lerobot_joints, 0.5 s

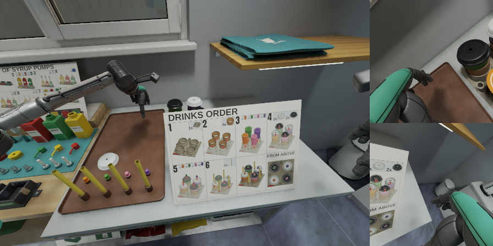R joints 76 77 -48 136 64 -102 76, 426 -284 235, 0 0 -100, 89 -46 0, 96, tips 15 -12 123, 21 106 124, 4 106 125, -13 107 122, -28 104 102. L joints 85 65 -72 98 56 -73 55, 595 351 151, 0 0 -100, -94 -35 0, 91, tips 15 6 124, 24 -100 125, 7 -100 125, -10 -40 66, -22 -39 59. Torso joints 224. Base. Camera 152 24 484, 73 23 -64, 27 -96 -4
{"right_j1.pos": 76.5, "right_j2.pos": 77.1, "right_j3.pos": -48.3, "right_j4.pos": 135.9, "right_j5.pos": 63.6, "right_j6.pos": -101.5, "right_j7.pos": 76.1, "right_grip.pos": 100, "right_thumb_x.pos": 15.0, "right_thumb_y.pos": -12.0, "right_thumb_z.pos": 123.1, "right_index_x.pos": 21.1, "right_index_y.pos": 105.6, "right_index_z.pos": 124.2, "right_middle_x.pos": 4.0, "right_middle_y.pos": 106.3, "right_middle_z.pos": 125.3, "right_ring_x.pos": -12.5, "right_ring_y.pos": 106.7, "right_ring_z.pos": 121.6, "right_little_x.pos": -28.1, "right_little_y.pos": 104.4, "right_little_z.pos": 102.2, "left_j1.pos": 84.8, "left_j2.pos": 65.4, "left_j3.pos": -72.3, "left_j4.pos": 97.9, "left_j5.pos": 55.7, "left_j6.pos": -73.1, "left_j7.pos": 54.7, "left_grip.pos": 95, "left_thumb_x.pos": 15.3, "left_thumb_y.pos": 6.4, "left_thumb_z.pos": 124.2, "left_index_x.pos": 24.2, "left_index_y.pos": -100.2, "left_index_z.pos": 125.3, "left_middle_x.pos": 6.6, "left_middle_y.pos": -99.8, "left_middle_z.pos": 125.2, "left_ring_x.pos": -9.9, "left_ring_y.pos": -40.4, "left_ring_z.pos": 66.2, "left_little_x.pos": -21.7, "left_little_y.pos": -38.6, "left_little_z.pos": 59.4, "t1.pos": 224.1, "forward.pos": 0.0, "left.pos": 0.0, "turn_left.pos": 0.0}

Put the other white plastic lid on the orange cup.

{"right_j1.pos": 76.5, "right_j2.pos": 77.1, "right_j3.pos": -48.3, "right_j4.pos": 136.0, "right_j5.pos": 63.6, "right_j6.pos": -101.5, "right_j7.pos": 76.1, "right_grip.pos": 100, "right_thumb_x.pos": 14.9, "right_thumb_y.pos": -12.0, "right_thumb_z.pos": 123.1, "right_index_x.pos": 21.1, "right_index_y.pos": 105.6, "right_index_z.pos": 124.2, "right_middle_x.pos": 3.9, "right_middle_y.pos": 106.3, "right_middle_z.pos": 125.3, "right_ring_x.pos": -12.6, "right_ring_y.pos": 106.7, "right_ring_z.pos": 121.6, "right_little_x.pos": -28.1, "right_little_y.pos": 104.3, "right_little_z.pos": 102.2, "left_j1.pos": 81.0, "left_j2.pos": 72.0, "left_j3.pos": -72.8, "left_j4.pos": 107.8, "left_j5.pos": 49.0, "left_j6.pos": -83.9, "left_j7.pos": 78.0, "left_grip.pos": 96, "left_thumb_x.pos": 15.2, "left_thumb_y.pos": 6.5, "left_thumb_z.pos": 124.2, "left_index_x.pos": 24.2, "left_index_y.pos": -100.1, "left_index_z.pos": 125.3, "left_middle_x.pos": 6.6, "left_middle_y.pos": -100.0, "left_middle_z.pos": 125.2, "left_ring_x.pos": -9.9, "left_ring_y.pos": -40.0, "left_ring_z.pos": 65.7, "left_little_x.pos": -21.5, "left_little_y.pos": -38.6, "left_little_z.pos": 59.4, "t1.pos": 224.1, "forward.pos": 0.1, "left.pos": 0.0, "turn_left.pos": 0.0}
